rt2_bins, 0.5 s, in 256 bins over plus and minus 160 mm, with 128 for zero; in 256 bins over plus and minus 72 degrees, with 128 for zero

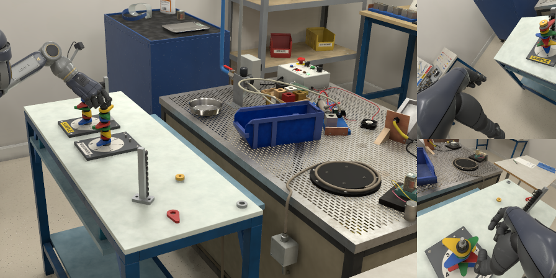R 500 -426 175, 33 -23 -91, -58 -81 0, 25, tips 17 19 107, 17 74 108, 6 43 70, -10 41 61, -22 39 56. L 491 -49 341, 0 0 -100, -100 0 0, 96, tips 15 12 123, 21 -106 124, 4 -106 125, -13 -107 122, -28 -104 102. Base. Camera -1335 -691 886, 91 -5 -41, -5 -100 2

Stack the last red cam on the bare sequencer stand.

0 50 99 169 128 128 137 180 128 128 128 128 128 128 128 128 130 128 128 130 128 128 130 128 128 128 128 128 128 0 128 128 128 128 128 128 128 128 128 128 128 128 128 128 128 128 128 128
